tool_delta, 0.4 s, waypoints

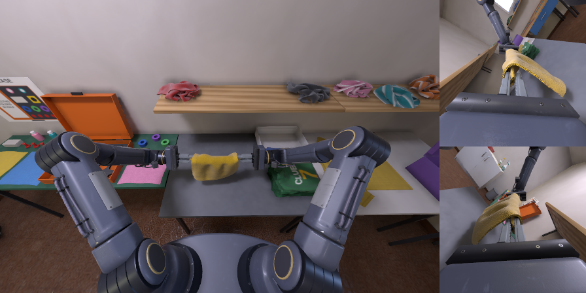R 89 558 424, -100 6 0, -6 -89 45, 7. L -129 559 424, 100 7 0, -6 89 -44, 9. Base. Head 0 48. Camera 774, 0 74 67, 100 0 0

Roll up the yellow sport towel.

R487505501501500529497 L487495500499500471496 B500500500 E501500
